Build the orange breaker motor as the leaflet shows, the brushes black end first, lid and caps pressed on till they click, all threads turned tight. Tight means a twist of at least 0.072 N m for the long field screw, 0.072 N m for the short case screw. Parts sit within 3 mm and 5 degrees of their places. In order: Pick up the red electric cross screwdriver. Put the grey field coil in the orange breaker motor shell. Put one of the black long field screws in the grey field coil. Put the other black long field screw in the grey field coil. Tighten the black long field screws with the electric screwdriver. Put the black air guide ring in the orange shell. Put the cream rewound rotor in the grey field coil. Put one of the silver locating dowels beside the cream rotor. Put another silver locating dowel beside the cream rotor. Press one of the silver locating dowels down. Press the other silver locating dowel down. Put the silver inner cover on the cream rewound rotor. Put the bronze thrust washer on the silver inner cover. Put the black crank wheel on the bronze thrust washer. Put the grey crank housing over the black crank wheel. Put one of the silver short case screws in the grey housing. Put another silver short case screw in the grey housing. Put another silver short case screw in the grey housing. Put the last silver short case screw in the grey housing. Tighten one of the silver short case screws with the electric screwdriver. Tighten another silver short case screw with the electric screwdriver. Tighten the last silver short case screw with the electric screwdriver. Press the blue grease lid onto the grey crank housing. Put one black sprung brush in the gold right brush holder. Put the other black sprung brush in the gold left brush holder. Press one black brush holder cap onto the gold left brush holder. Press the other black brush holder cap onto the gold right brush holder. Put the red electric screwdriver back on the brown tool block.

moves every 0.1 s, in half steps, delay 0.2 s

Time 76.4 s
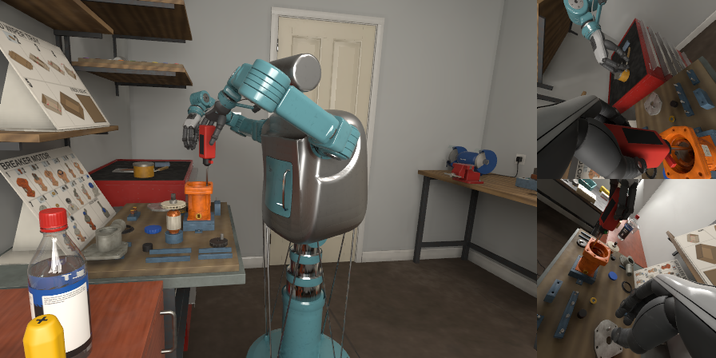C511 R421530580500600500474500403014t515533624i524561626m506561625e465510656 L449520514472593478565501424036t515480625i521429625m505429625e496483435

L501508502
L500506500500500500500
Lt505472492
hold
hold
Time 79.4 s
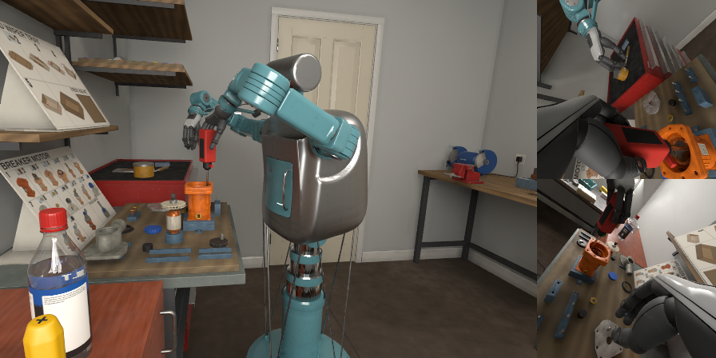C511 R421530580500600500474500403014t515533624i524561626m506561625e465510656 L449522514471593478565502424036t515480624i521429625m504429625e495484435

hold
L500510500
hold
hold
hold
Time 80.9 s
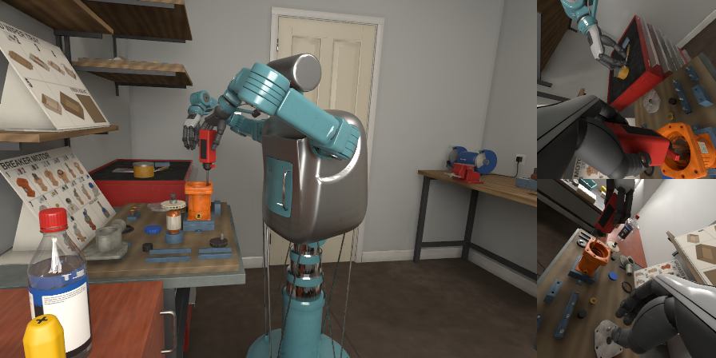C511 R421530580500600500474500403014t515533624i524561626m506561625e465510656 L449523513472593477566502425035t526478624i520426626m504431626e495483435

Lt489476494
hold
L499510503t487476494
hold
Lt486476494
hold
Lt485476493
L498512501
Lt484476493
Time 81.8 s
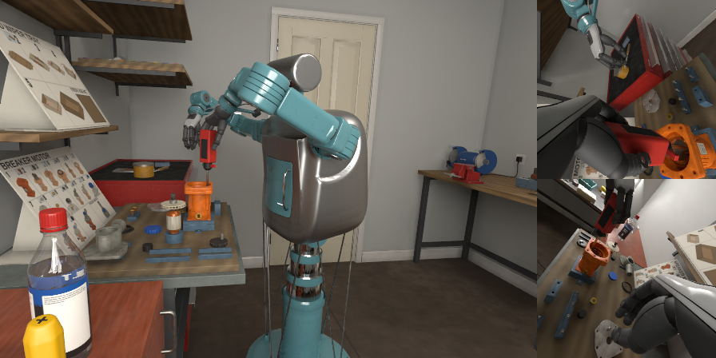C511 R421530580500600500474500403014t515533624i524561626m506561625e465510656 L450523513473593477567502426035t523478624i519426626m504430626e495483435

hold
hold
L500504500
L500500500500506500500
L498500501501494502500
L499500503501480502500
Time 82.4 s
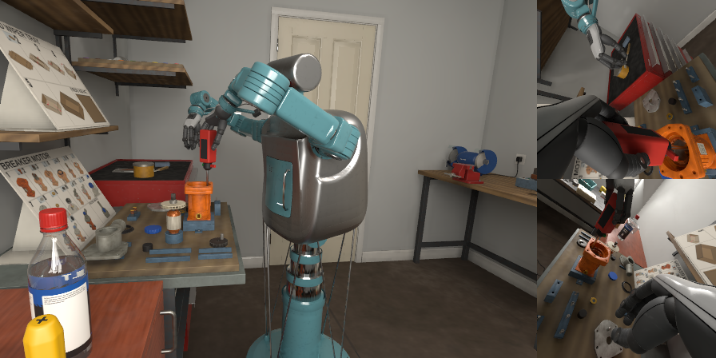C511 R421531580500600500474500403014t515533624i524561626m506561625e465510656 L450523513473593477567501426035t522478624i519426626m504430626e495483436

L498500504501474502500t485476493i502523494m501506498
L498498504500472500500
L498498501500472500500
L498498501500472500500t490475492i500520494
L498498501500472500500
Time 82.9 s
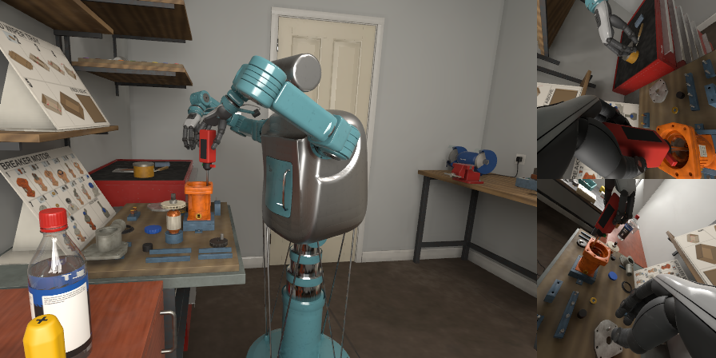C511 R421530580500600500474500403014t515533624i524561626m506561625e465510656 L449523514479593471584502446036t514480624i522428626m505429626e493478442

L501498502500474500500t495474492i499517495
L501498502499484498500
Lt500474493
hold
L503498498t503474493m500508498
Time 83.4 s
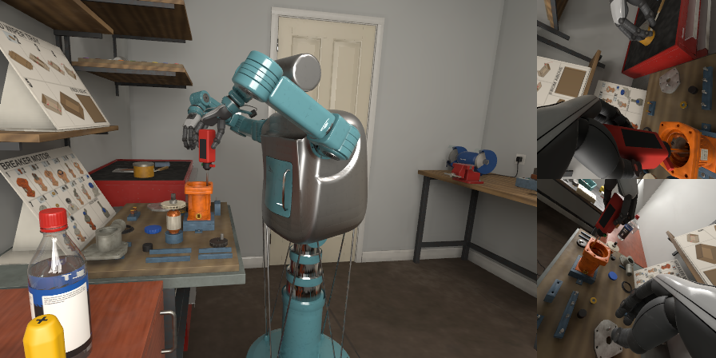C511 R421530580500600500474500403014t515533624i524561626m506561625e465510656 L449523514484594468593503463036t508480624i523430625m505428626e492475448

L503498498499500498500
L502500499499496498500
L500500500498492497500t503473493
hold
Lt504473493i498516495
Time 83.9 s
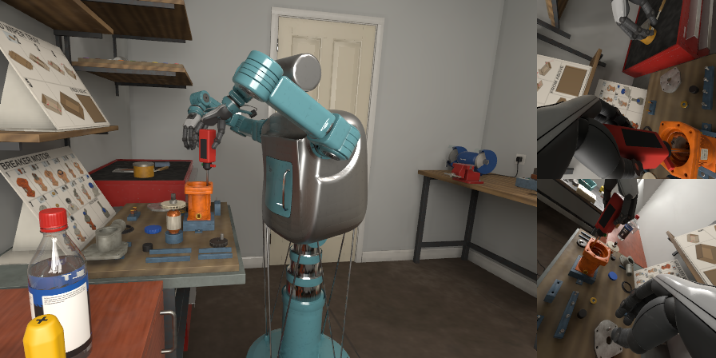C511 R421530580500600500474500403014t515533624i524561626m506561625e465510656 L449523514485593468594503465036t510480624i523430625m505428625e492475448

hold
L502500499t504473492
hold
L500500500499494498500t505473492m499507498
L500500500500490500500
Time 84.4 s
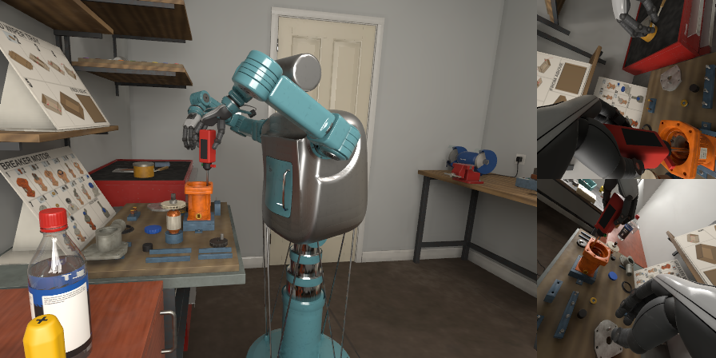C511 R421530580500600500474500403014t515533624i524561626m506561625e465510656 L449523514486593467594502466036t512480624i522429625m505428625e492475449

L501500502500492500500
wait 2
L502500499499500498500
Rt500495501i500506501m500503501
Rt499482503i500521503m500514503 L500500500t505473493i499518495
Rt500467502i499535501m499526504
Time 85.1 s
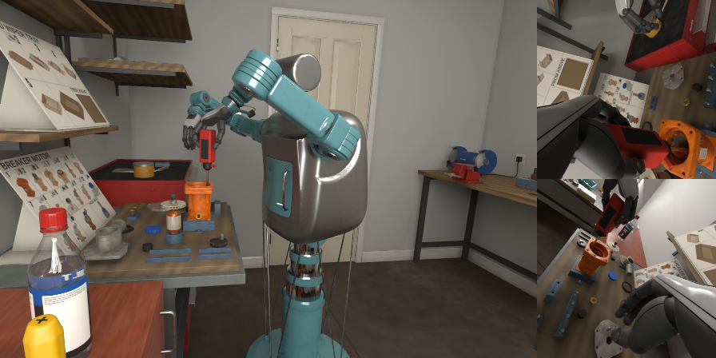C511 R421530580500600500474500403014t515532624i524562626m506561625e465510656 L450523514488593466596502471036t513480624i522429625m505428625e491474450

Rt500462498i498537497m498537500
Rt501471496i497525495
Rm499521497
hold
Rm500505499
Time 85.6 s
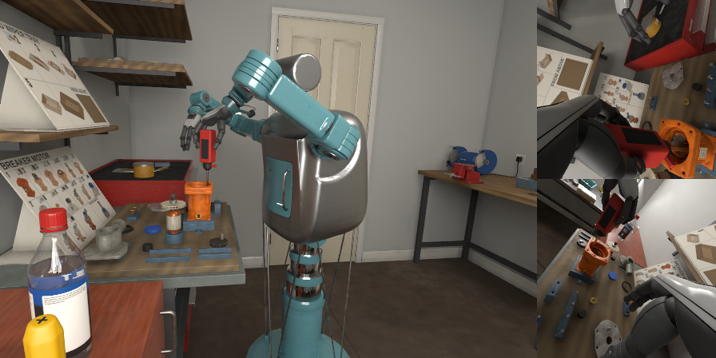C511 R421530580500600500474500403094t515492624i522603625m504599627e465510656 L449523514488593466596502471036t514480624i521429625m505428625e491474450

Ri500501500
Rt500499500
Lt506473492
hold
R495506489t500510502i500490502m500496500 L500492500
R484522463500504500500t500511502m500490500 L500474500e509484504
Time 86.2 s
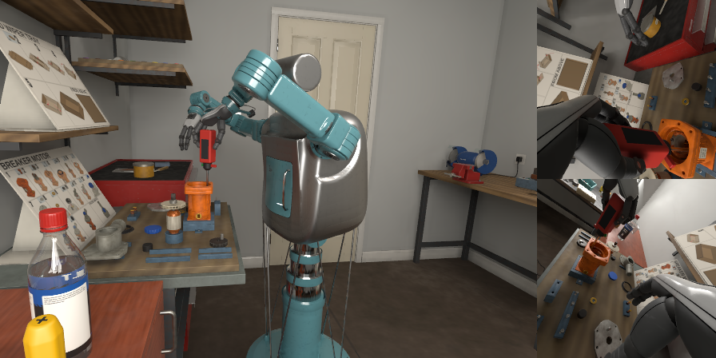C511 R421530580500600500474500403096t515487623i521606624m504606625e465510656 L449523514488593466596502470036t514480624i521429625m505428625e491474450

R473536437500508500500t500508501m500490500 L500452500e517474504
R465546421500510500500t500504500i500496500m500495500 L503430501
R464550414500510500500t500501500i500499500m499500500 L506434487500502500500
R461552411500510500500t500513501i500491501m500497500 L508468453500508500500
R460552409498510501500t500502500i500499500m500499500 L512496417500516500500
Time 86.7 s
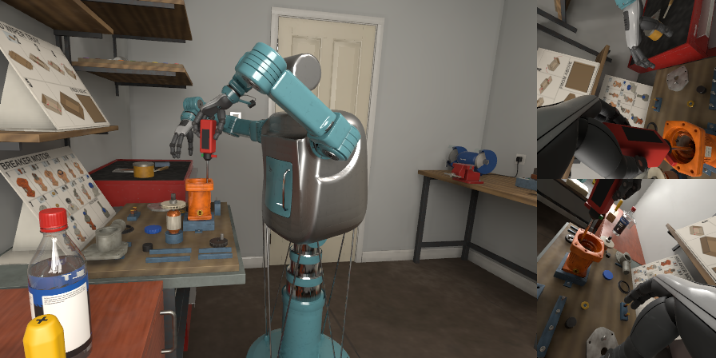C511 R414540564500600500468500405083t515498625i521595626m504597625e452512647 L450511513488593466595502470036t517480624i521428625m504429625e495469450

R460552409499512503500t500513501i500492501m500495500 L517506395499520498500
R461550411499512503500t500494499i500504499m500499500 L523506389499522498500t501473493m500506499
R461550411500510500500 L525508388499524498500e580552397
R460550412500510500500m500501500 L520506389497524499500t498474493
R460550412498512501500m500501500e457516423 L520506389497522499500
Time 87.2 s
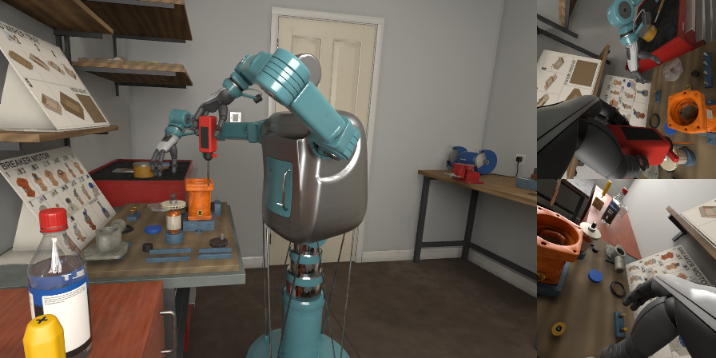C511 R403554540501600500459500409075t515503625i521593626m504594625e435518629 L455512487482593469588502453036t518480624i521428625m504429626e510481423

R460552412499512503500e462516420 L522506388499522498500
R460552412501510502500e467524412 L522504388499522498500
R460550412500510500500e475528410 L520504389499524498500
R461550414498512501500e481526408 L519506390497524499500
R462548420499510503500e488524411 L519504394497522499500
